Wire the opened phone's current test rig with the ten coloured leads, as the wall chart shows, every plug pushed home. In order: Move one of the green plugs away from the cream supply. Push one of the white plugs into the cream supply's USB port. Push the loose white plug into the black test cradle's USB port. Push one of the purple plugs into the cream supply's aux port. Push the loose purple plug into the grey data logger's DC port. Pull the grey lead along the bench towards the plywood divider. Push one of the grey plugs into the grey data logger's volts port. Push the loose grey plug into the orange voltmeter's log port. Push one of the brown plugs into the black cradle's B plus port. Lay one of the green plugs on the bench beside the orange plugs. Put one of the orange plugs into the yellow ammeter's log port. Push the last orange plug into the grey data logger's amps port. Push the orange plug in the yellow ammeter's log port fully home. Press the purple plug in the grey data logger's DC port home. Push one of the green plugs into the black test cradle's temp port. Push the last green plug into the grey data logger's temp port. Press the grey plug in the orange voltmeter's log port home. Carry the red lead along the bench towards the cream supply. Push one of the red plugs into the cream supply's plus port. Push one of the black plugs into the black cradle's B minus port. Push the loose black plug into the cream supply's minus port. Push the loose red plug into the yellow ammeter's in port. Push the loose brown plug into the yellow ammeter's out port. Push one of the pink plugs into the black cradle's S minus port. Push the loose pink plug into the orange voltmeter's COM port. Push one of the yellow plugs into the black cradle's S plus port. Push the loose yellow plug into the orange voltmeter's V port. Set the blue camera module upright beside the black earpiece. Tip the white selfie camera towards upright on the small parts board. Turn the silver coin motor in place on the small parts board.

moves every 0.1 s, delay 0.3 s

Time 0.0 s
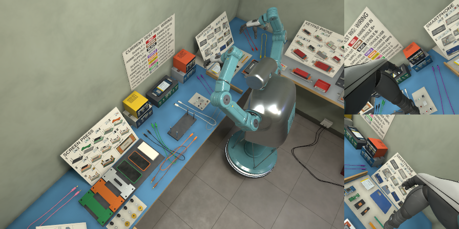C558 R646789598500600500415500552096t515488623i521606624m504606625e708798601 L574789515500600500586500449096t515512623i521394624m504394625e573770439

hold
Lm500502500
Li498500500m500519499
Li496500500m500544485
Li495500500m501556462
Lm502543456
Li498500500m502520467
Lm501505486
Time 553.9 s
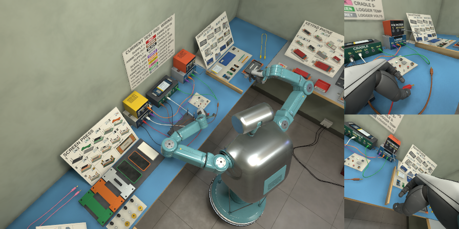C558 R642814505497600498452500588011t515529624i515565625m506544574e718803484 L566863474554579530549499413011t515472624i515435626m506457574e498820389

L500502500
hold
hold
L501499499498497503500i500500499
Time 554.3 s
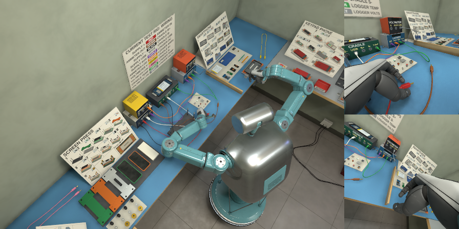C558 R642814505497600498452500588011t515529624i515565625m506544574e718803484 L566866475554579530548500412011t515472624i515435626m506457574e498821390

L501498499496495506500e506487513
L502496499495493508500
L502496499494492509500
L503496499494493509500
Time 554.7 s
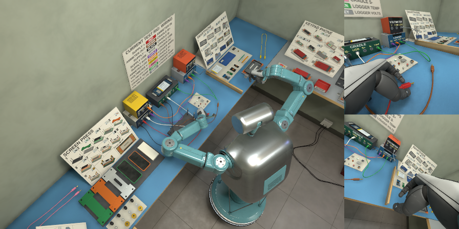C558 R642814505497600498452500588011t515529624i515565625m506544574e718803484 L566866474549582529552500414011t516472624i515435625m506457574e500819392

L502496500495494508500
L501498500497496505500
hold
L500500500
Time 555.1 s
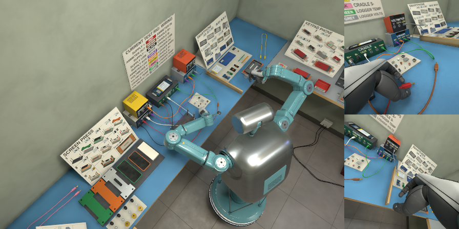C558 R642814505497600498452500588011t515529624i515565625m506544574e718803484 L567865474536589527560500420011t516472624i515435625m506457574e504813400

hold
Lt500498500i500501500
Lt500495500i500503500
hold
Lt500496500i500503500
Lt499496500i500503500
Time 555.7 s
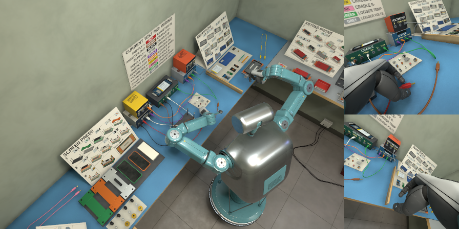C558 R642814505497600498452500588011t515529624i515565625m506544574e718803484 L567864474534590527561500421010t516471624i515436625m506457574e505812402

Lt499496500i500503500
Lt499496500i500503500
Lt500500499i500500501
Lt501495498i501504498m500500499
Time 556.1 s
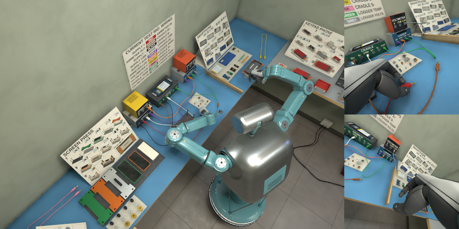C558 R642814505497600498452500588011t515529624i515565625m506544574e718803484 L567864474534590527561500421003t515466624i516439625m506457574e505812401

Lt501492497i501507497m500500497
Lt501493498
Lt501493498m500500497
Lt501493498i501506498m500500497
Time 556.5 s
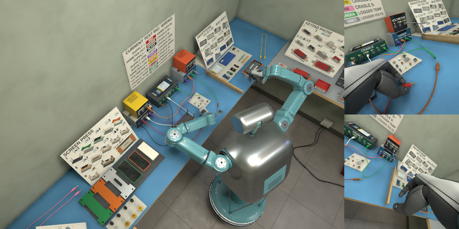C558 R642814505497600498452500588011t515529624i515565625m506544574e718803484 L567864474534590527561500421001t515464624i516440625m506457574e505812401

Lt501492498m500500497
L500499500i501507498m500500497
L500495498500500499500m500500497
L500490497501499498500t501492498i501508498m500500497
L501486495502498497500m500500497
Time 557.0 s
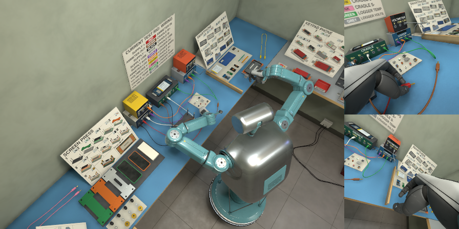C558 R642814505497600498452500588011t515529624i515565625m506544574e718803484 L567864474534590527561500421000t515463624i516441624m506456569e505812401

L501484494503498497500t501491497i501509497m500500497
L501484495503498497500t501490497m500500497
L501488496502499497500t502489497i502510497m500499498
L501493498m500499498
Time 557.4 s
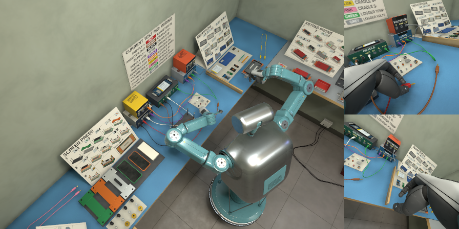C558 R642814505497600498452500588011t515529624i515565625m506544574e718803484 L567859472537588530563500422000t515463624i516441625m506456565e504810399

Lt502489496
Lt501488496i501512496
hold
L499499499
